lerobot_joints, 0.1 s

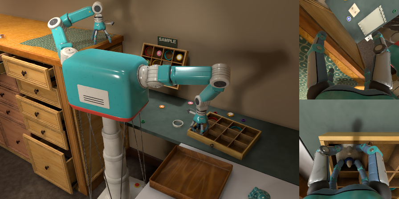R joints 50 97 -103 122 66 -39 105, 233 -478 32, 0 1 -100, 51 -86 -1, 46, tips 0 -30 124, 30 0 123, 0 30 123, -29 0 123. L joints 98 76 -60 106 -63 109 -31, 385 289 461, 0 0 -100, 0 -100 0, 126, tips 0 73 123, 73 0 123, 0 -73 123, -73 0 123. Torso joints 539. Base. Camera -1083 -797 1021, 78 38 -50, 43 -90 -2
{"right_j1.pos": 50.3, "right_j2.pos": 97.1, "right_j3.pos": -102.8, "right_j4.pos": 121.8, "right_j5.pos": 65.7, "right_j6.pos": -38.6, "right_j7.pos": 105.4, "right_grip.pos": 37, "right_thumb_x.pos": 0.0, "right_thumb_y.pos": -29.9, "right_thumb_z.pos": 123.6, "right_index_x.pos": 29.7, "right_index_y.pos": 0.0, "right_index_z.pos": 123.4, "right_middle_x.pos": 0.0, "right_middle_y.pos": 29.6, "right_middle_z.pos": 123.0, "right_ring_x.pos": -29.1, "right_ring_y.pos": 0.0, "right_ring_z.pos": 123.0, "left_j1.pos": 97.7, "left_j2.pos": 75.5, "left_j3.pos": -59.9, "left_j4.pos": 106.4, "left_j5.pos": -63.3, "left_j6.pos": 108.9, "left_j7.pos": -31.1, "left_grip.pos": 100, "left_thumb_x.pos": 0.0, "left_thumb_y.pos": 72.7, "left_thumb_z.pos": 123.1, "left_index_x.pos": 72.8, "left_index_y.pos": 0.0, "left_index_z.pos": 123.1, "left_middle_x.pos": 0.0, "left_middle_y.pos": -72.8, "left_middle_z.pos": 123.1, "left_ring_x.pos": -72.8, "left_ring_y.pos": 0.0, "left_ring_z.pos": 123.1, "t1.pos": 538.8, "forward.pos": 0.0, "left.pos": 0.0, "turn_left.pos": 0.0}

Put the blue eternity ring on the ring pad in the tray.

{"right_j1.pos": 51.2, "right_j2.pos": 98.6, "right_j3.pos": -102.4, "right_j4.pos": 123.0, "right_j5.pos": 67.1, "right_j6.pos": -39.5, "right_j7.pos": 104.2, "right_grip.pos": 37, "right_thumb_x.pos": 0.0, "right_thumb_y.pos": -30.0, "right_thumb_z.pos": 123.5, "right_index_x.pos": 30.6, "right_index_y.pos": 0.0, "right_index_z.pos": 123.8, "right_middle_x.pos": 0.0, "right_middle_y.pos": 29.5, "right_middle_z.pos": 123.1, "right_ring_x.pos": -28.9, "right_ring_y.pos": 0.0, "right_ring_z.pos": 123.1, "left_j1.pos": 97.6, "left_j2.pos": 75.6, "left_j3.pos": -59.9, "left_j4.pos": 106.5, "left_j5.pos": -63.3, "left_j6.pos": 108.9, "left_j7.pos": -31.1, "left_grip.pos": 100, "left_thumb_x.pos": 0.0, "left_thumb_y.pos": 72.7, "left_thumb_z.pos": 123.1, "left_index_x.pos": 72.8, "left_index_y.pos": 0.0, "left_index_z.pos": 123.1, "left_middle_x.pos": 0.0, "left_middle_y.pos": -72.8, "left_middle_z.pos": 123.1, "left_ring_x.pos": -72.8, "left_ring_y.pos": 0.0, "left_ring_z.pos": 123.1, "t1.pos": 538.9, "forward.pos": 0.0, "left.pos": 0.0, "turn_left.pos": 0.0}
